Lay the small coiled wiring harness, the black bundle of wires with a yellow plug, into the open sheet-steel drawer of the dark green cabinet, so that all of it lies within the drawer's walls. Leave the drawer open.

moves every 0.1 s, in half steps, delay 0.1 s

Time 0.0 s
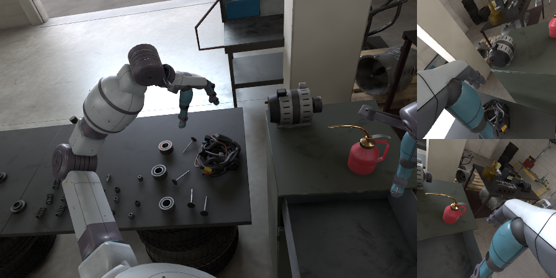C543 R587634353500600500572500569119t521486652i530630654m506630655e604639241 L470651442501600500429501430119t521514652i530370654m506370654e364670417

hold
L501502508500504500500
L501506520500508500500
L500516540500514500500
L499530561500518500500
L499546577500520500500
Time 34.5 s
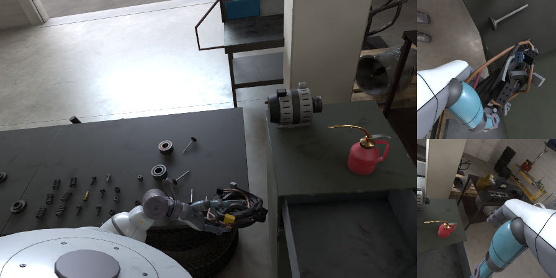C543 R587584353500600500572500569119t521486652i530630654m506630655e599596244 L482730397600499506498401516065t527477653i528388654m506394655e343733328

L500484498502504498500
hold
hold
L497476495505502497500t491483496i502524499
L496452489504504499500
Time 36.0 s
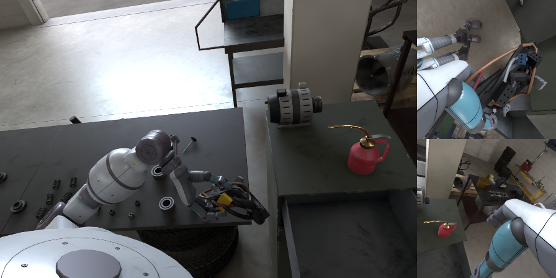C543 R588584353500600500572500569119t521486652i530630654m506630655e599596244 L485685383595524479531415542065t522476653i530388654m507393655e349703384

L532432464495502503500
L536440463498502502500
L542442462498502500500e575490550
L546446460e608530538
L557450454500502498500e638548537
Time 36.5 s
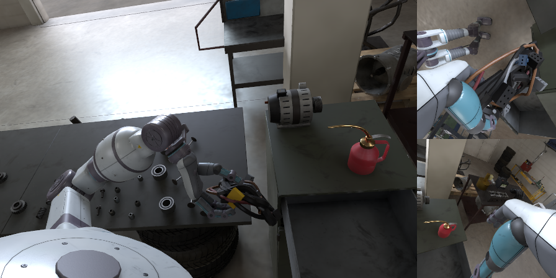C543 R587584353500600500572500569119t521486652i530630654m506630655e599596244 L494669373593528476536419546065t521477653i530389654m507393655e361689402

L568450448e645528542
L581456443
L588460440505500495500
L592470439e629482529
L592480441505500495500e625484519
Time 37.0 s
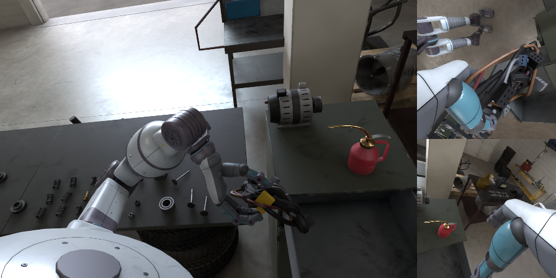C543 R588585353500600500572500569119t521486652i530630654m506630655e599596244 L513658360593528475537419546065t521477653i530389654m507394655e397693411

L595492445507498495500e622494506
L598504450507498495500e618506495
L600518456505496495500
L596536466505492495500
L588548479505490497500t496482497m500508499
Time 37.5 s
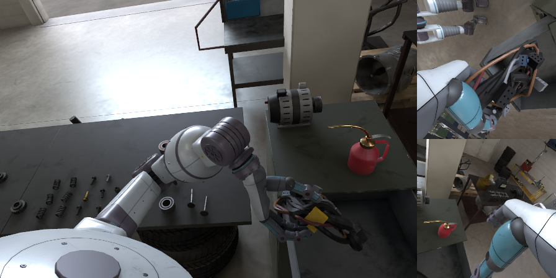C543 R588585353500600500572500569119t521486652i530630654m506630655e599596244 L538658346594527478534417544065t521477653i530389654m507394655e429692412

L574558491505490497500
L555556500503490496500
L538548506502490498500
L519528505
hold
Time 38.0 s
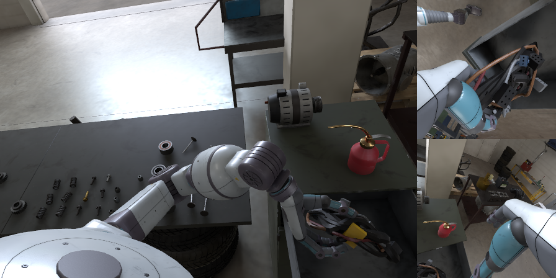C543 R588585353500600500572500569119t521486652i530630654m506630655e599596244 L557672343595526485530416546065t522478653i530389654m507394654e439700406

hold
hold
hold
hold
L498496502505500497500
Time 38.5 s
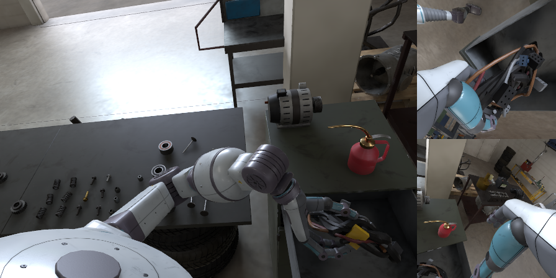C543 R588584353500600500572500569119t521486652i530630654m506630655e599596244 L558674344595527486530416546065t522478653i530389654m507394654e439701405

hold
L496494499
hold
hold
hold
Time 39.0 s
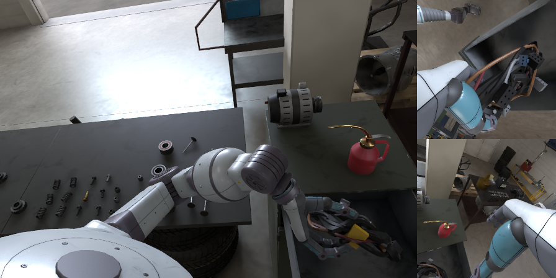C543 R588584353500600500572500569119t521486652i530630654m506630655e599596244 L557674344596526486529416546065t522478653i530389654m507394654e438701406

L510512501502498500500
L521530505500494502500
L531552509502492500500t497481496i500525499
L536562514507492497500
L542576516510492498500
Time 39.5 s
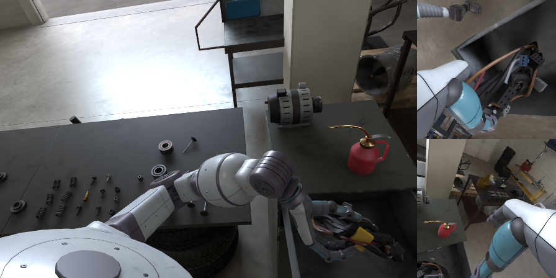C543 R588585353500600500572500569119t521486652i530630654m506630655e599596244 L562682346596527490529417547065t522478653i530389654m507394654e439704404

L544582519517492496500
L544582519525496494500
L542576516533500493500
L537560512538504491500
L531548507540504492500
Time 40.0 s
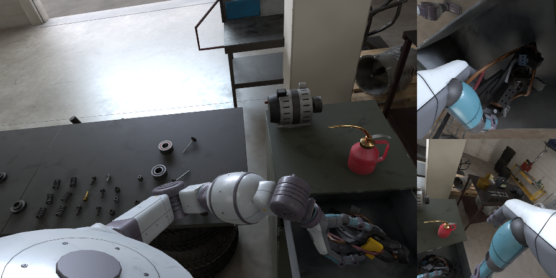C543 R588584353500600500572500569119t521486652i530630654m506630655e599596244 L574704351597525498525409533065t523477653i530389654m507394654e438711399

L524538502537506493500
L518536499535506495500
L512530498529506494500
L509528497523504495500
L504526499517502496500t494482496i501525499m500507499
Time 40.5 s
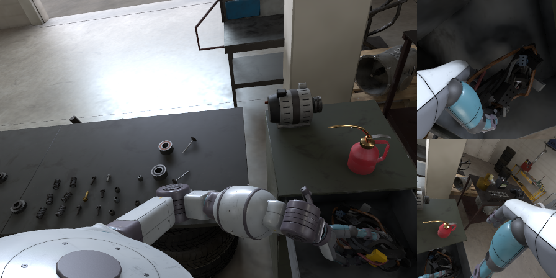C543 R588585353500600500572500569119t521486652i530630654m506630655e599596244 L580714352598522499522403507065t523477653i530389654m506394654e440712397

L502526498513502496500
L500522498
L498518498509500497500
L498508498
hold
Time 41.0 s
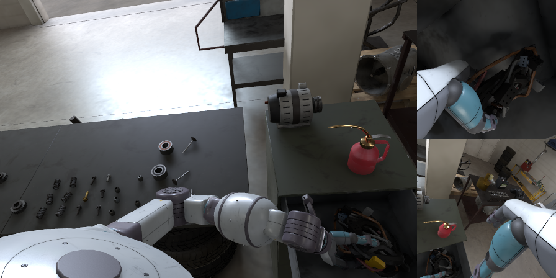C543 R588585353500600500572500569119t521486652i530630654m506630655e599596244 L581722352598521499521402501065t523477653i530389654m506394654e439714396

hold
L498494500
hold
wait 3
L498492498507500497500
hold
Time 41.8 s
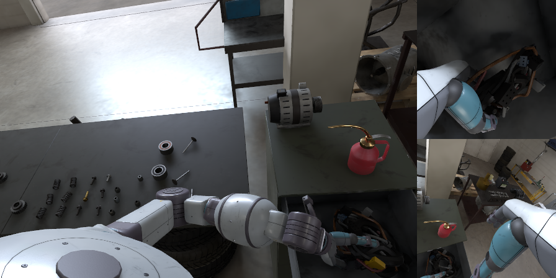C543 R588585353500600500572500569119t521486652i530630654m506630655e599596244 L581722352598521499521402501065t522477653i530389654m506394654e439715396

L498494498t493482496
hold
L498502500500500500500t497491498i501513500m500504499
L498504500t501500500i500501500m500501500
L498504500t501501500i500499500m500500501
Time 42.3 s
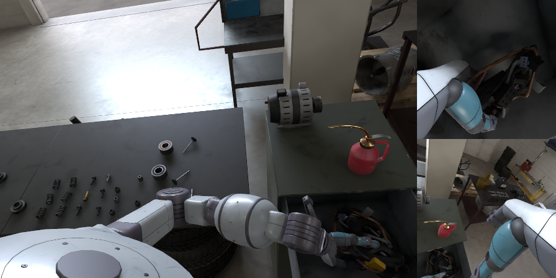C543 R588585353500600500572500569119t521486652i530630654m506630655e599596244 L581722351598521499521402501066t521477653i530388654m506393654e439715395

Lm500500501
L498502502t500502500i500501500m500501500
Lt500502500m500500499
L500498500t500506500i500498500m500497499
L500494500t500513501i500495501m500494500
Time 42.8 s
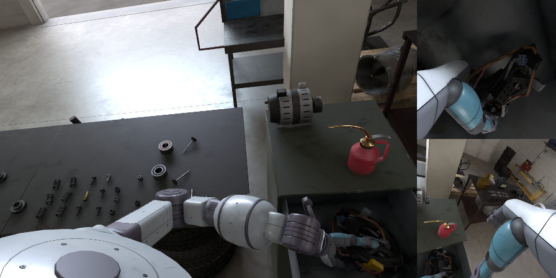C543 R588585353500600500572500569119t521486652i530630654m506630655e599596244 L581723352598521499521402500072t522479653i529384654m506389654e438715395

L500492500t499518501i501492501m500491500
L498490500t499518500m500490500
L500490500t500515499i501493498m500490499
L500490500t500512499i500495498m501488499
L500490500t500511499i500499499m500494500
